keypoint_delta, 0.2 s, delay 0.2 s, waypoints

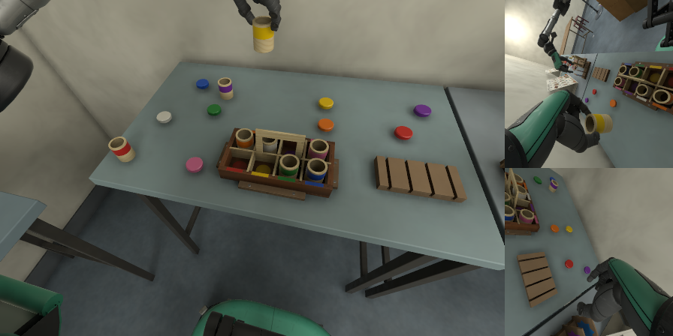R 416 241 267, 16 99 6, -36 1 93, 28, tips 15 17 124, 15 76 126, 7 44 74, -10 40 66, -21 39 60. L 10 177 452, 25 91 34, -81 0 59, 21, tips 15 -21 124, 15 -70 126, 6 -45 62, -10 -41 57, -21 -41 52. Base. Camera 430, -4 81 58, 100 5 0

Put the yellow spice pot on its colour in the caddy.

R499500500503500496499500504t499500500m500500499r500500499l500500500 L497491412509499492485499512t501485497i503514497m500500500r500499499l501501501 B500500500
